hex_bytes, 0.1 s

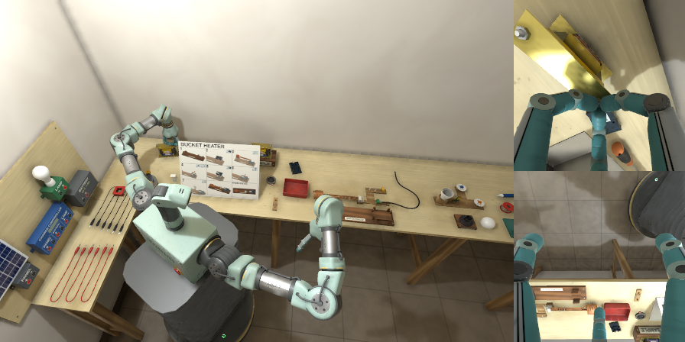R 215 1044 504, 0 100 0, -79 0 61, 142, tips 0 -82 147, 71 41 147, -71 41 147. L -513 1219 1222, 1 100 0, 13 0 99, 4, tips 0 10 133, 9 -5 133, -8 -5 133. Base. Camera 1300, -2 77 64, 100 2 0

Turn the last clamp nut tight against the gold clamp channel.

8008008008008008000008008008008008008008008008007FC7FF800802800ABFFFF800800800800800800800800800800800800
